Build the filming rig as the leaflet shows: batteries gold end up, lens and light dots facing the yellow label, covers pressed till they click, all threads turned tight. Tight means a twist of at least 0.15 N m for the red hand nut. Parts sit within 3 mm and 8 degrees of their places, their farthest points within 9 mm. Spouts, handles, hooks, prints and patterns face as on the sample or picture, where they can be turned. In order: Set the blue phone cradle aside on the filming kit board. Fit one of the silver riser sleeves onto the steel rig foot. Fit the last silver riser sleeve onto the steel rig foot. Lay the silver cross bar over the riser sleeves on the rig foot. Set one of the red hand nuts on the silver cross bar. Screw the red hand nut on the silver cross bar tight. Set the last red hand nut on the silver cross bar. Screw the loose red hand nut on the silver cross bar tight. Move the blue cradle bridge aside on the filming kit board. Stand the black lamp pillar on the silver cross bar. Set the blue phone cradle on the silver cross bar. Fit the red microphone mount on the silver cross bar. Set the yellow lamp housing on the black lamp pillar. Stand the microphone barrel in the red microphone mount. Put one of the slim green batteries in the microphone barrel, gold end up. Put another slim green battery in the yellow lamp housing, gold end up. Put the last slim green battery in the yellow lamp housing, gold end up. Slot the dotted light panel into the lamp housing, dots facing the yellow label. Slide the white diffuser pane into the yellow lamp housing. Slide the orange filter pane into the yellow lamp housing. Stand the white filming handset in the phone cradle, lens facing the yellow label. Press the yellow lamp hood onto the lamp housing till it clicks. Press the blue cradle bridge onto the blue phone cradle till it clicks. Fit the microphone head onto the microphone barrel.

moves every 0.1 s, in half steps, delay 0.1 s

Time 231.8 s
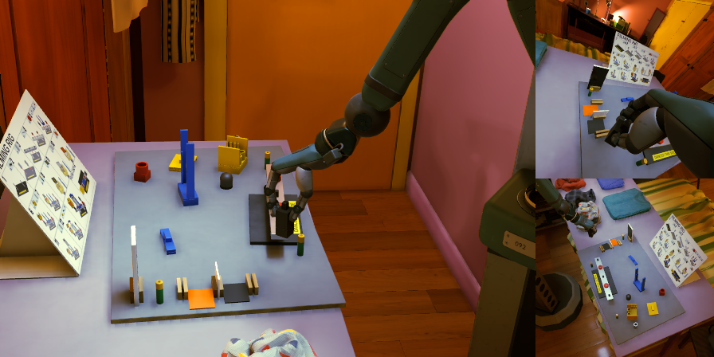C528 R510676549488598483417500556018t515530624i524564626m507564625e584549530

hold
hold
hold
B500500502
B500500510
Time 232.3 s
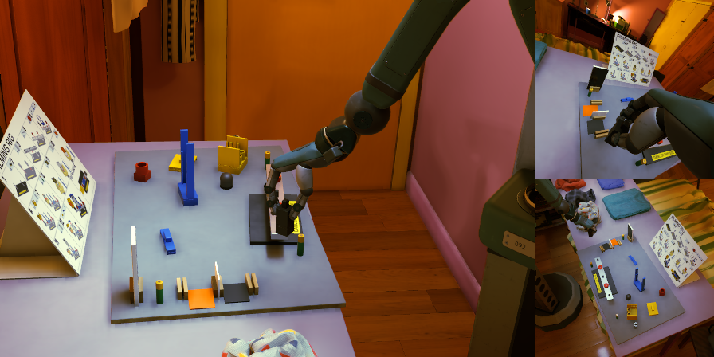C528 R510675549489598483417500556018t515530624i524564626m507564625e585548530

B500500523
R499500498 B500500536
B500500547
B500500556
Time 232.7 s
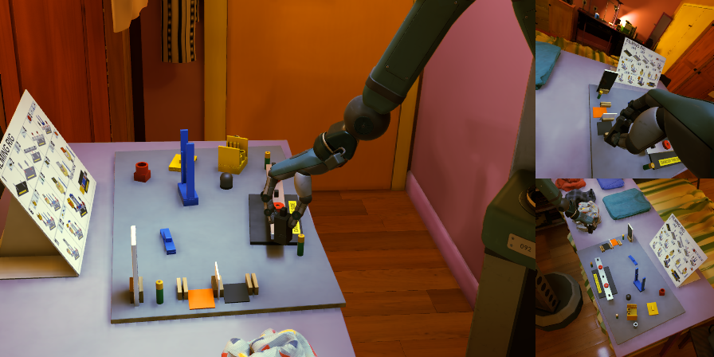C528 R509675539490598482413500549018t515530624i524564626m507564625e585549527

B500500565
R501500498 B500500571
B500500575
B500500578
